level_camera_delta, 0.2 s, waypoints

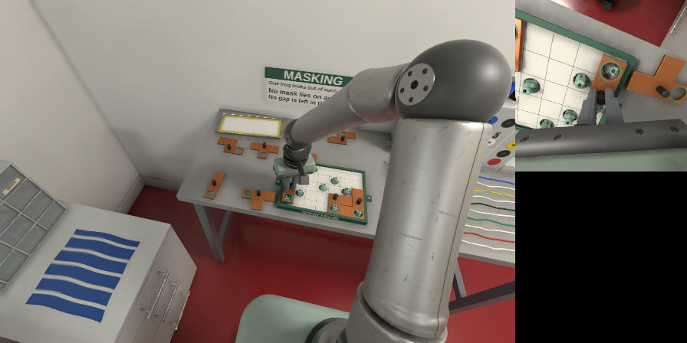R 105 655 455, 0 100 0, -97 0 -23, 12. Camera 703, 0 79 61, 100 0 0

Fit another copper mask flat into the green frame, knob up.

R499510500500500500488
